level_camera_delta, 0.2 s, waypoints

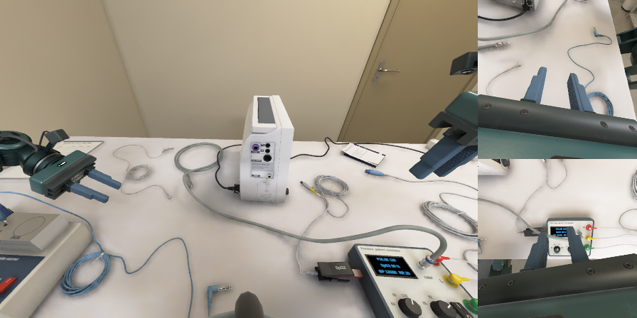R 314 165 211, -3 98 19, 99 0 14, 30. L -324 299 294, 83 55 -7, -9 1 -100, 34. Base. Camera 424, 0 57 82, 100 0 0

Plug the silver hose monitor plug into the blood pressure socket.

R500500500 L529511539503532513500
